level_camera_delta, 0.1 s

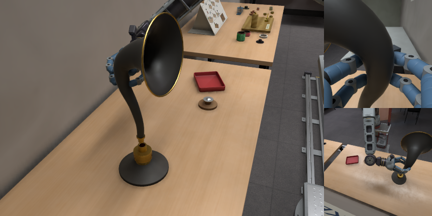R -114 362 723, -23 11 -97, -97 0 23, 36, tips 18 -26 146, 18 26 146, -18 22 146, -18 -22 145. Camera 677, -1 54 84, 100 2 0

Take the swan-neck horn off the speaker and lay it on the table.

R500497500500500500485t501534484i500453473m500454472r500546472
